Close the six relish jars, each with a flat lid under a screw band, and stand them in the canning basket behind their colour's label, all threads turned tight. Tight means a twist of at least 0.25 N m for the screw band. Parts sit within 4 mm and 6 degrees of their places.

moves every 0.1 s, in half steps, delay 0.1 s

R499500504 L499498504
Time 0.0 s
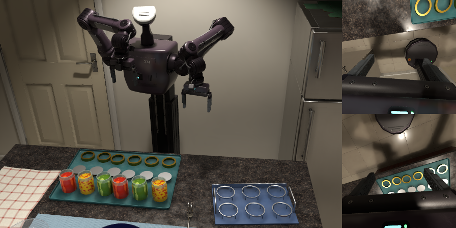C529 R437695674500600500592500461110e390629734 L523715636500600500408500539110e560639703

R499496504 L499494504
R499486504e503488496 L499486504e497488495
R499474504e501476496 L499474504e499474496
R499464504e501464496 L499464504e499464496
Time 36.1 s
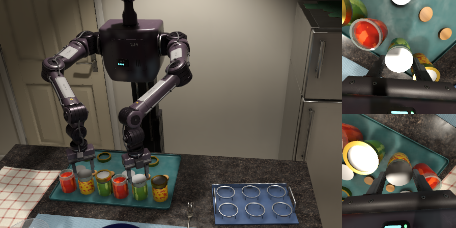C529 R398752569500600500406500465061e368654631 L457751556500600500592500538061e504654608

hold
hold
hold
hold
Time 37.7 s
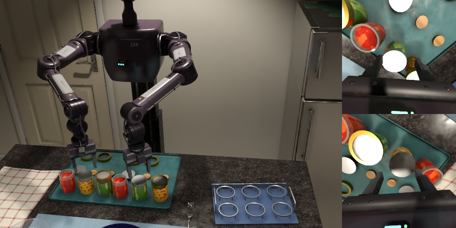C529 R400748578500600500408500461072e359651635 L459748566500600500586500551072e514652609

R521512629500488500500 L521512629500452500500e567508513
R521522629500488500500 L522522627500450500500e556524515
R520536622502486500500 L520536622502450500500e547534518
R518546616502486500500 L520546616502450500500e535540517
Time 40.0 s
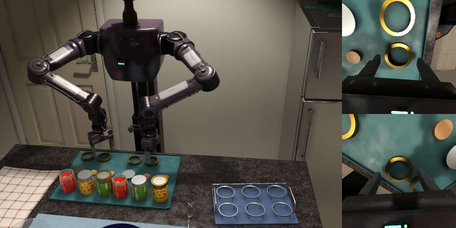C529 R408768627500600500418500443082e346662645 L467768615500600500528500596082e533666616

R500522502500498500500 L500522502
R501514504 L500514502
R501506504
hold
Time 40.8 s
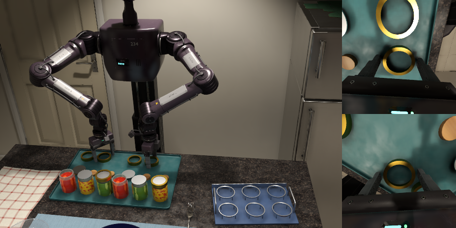C529 R408773627500600500418500443082e347665644 L467773614500600500528500596075e532669617

hold
hold
hold
hold
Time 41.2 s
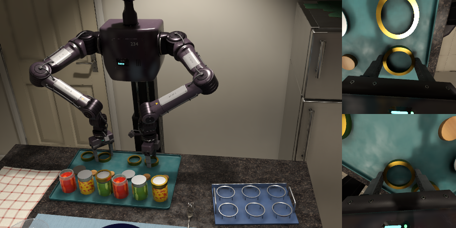C529 R408773627500600500418500443069e347665644 L467773615500600500528500596069e532669617

hold
R497478493500490502500 L500478492498488500500
R496458477499476504500 L496456477498474500500
R492446449499456506500 L490446449496450501500
R487442422498438508500 L487446424494426501500
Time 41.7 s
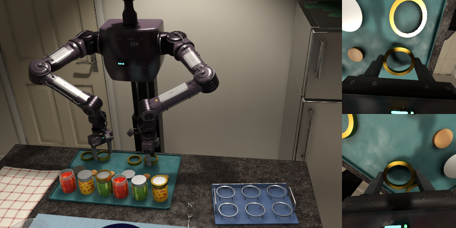C529 R407766621498600499430498429069e348659642 L466766608500600498507502600069e533666616

R486442405500428510500 L484448407491416502500e482482488
R485446403502426513500 L483452403491416504500e476484487
R485450403502428513500 L483452401491416506500e471474484
R485454403504428513500 L482452405493416507500e461466480
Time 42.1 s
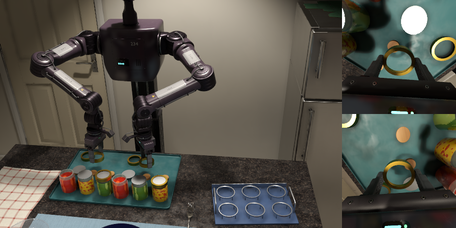C529 R404754599491600497478495403069e356648636 L462755587500600492445507583069e529662614

R483456401505426513500 L482450405490416508500
R483458403506430511500 L484454405490416510500
R487464412502450509500 L485462413492416511500
R490474427501472506500 L488472428492420511500
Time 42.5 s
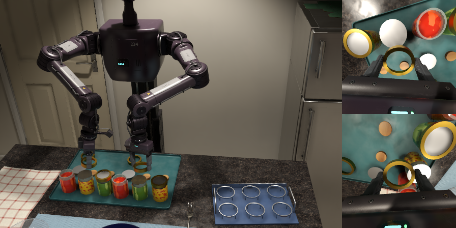C529 R400746578484599495526499404069e369641631 L459746566500599486406505533069e521659611

R492482449 L491482451492438509500
R496488471500496500500 L493488472495462507500
R498494489 L496492489497482504500
hold
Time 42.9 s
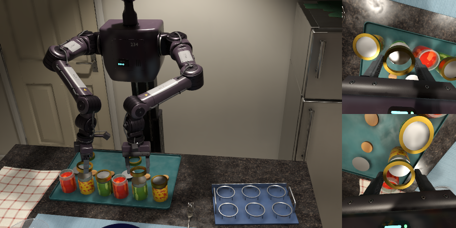C529 R399743569484599495532500405069e374641630 L457743558500599483400500501069e517660610

hold
hold
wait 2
R497498504
R497500505
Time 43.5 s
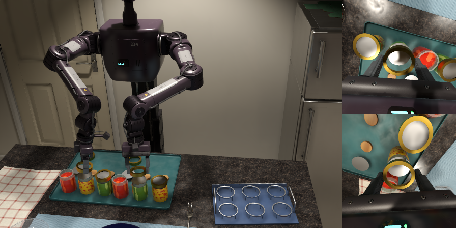C529 R399743569484599494532500405069e374641630 L457743557500599483400500500069e517660610

hold
hold
hold
R500512502 L500514502
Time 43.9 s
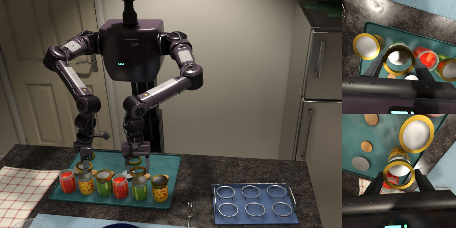C529 R399743570484599494532500405069e374641630 L457743558500598483400500501069e517660610

R502526502 L500530502
R502532502 L499534504
R500526502 L500526502e488506500
R497516504 L502516502
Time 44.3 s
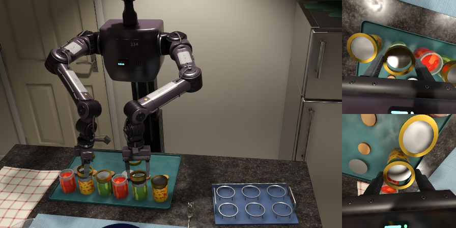C529 R399750569484598495532500405069e376645629 L457750557500599483400500501069e516662610

R497508504 L500506500
R493502503 L500502498
R491498502500500498500 L501500496502500500500
R494500501505500487500 L500502498515500499500
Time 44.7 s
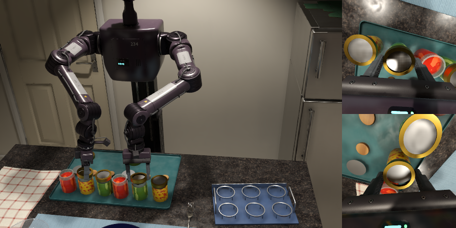C529 R398751569484599495532500405069e375645629 L457751556500599484400500501069e515662610

R498504502507500475500 L500504500525500499500
R497508504507500477500 L498506502522500500500
R499510504505500485500 L497508505514500501500
R501506504 L501506506506500499500
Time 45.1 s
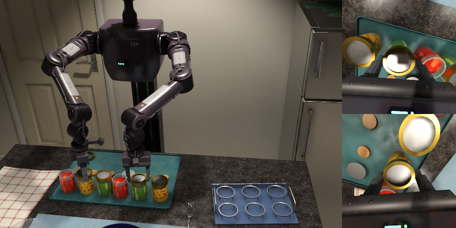C529 R398752569500600500532500405069e370648630 L457752556500600499400500501069e505663609

hold
R503502505500500500500 L503502505
hold
R501502504500504498500 L501502504500504498500
